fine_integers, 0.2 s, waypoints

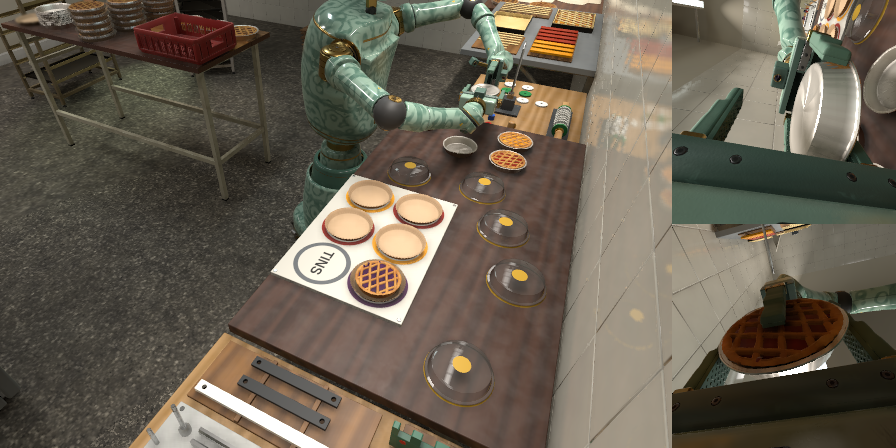R 538 4 174, 1 100 3, -100 1 -3, 104. L 542 4 198, 1 -100 -1, 2 1 -100, 85. Base. Camera 715 -1460 790, -34 67 -66, 89 45 0
53838,447,17411,-11918,11766,11930,10445,54219,372,19843,107,22135,-22022,8481,0,0,0

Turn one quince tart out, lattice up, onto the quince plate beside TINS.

53774,490,17951,-11903,11836,11945,10271,54250,374,19998,14,22137,-22091,8422,-1,8,5
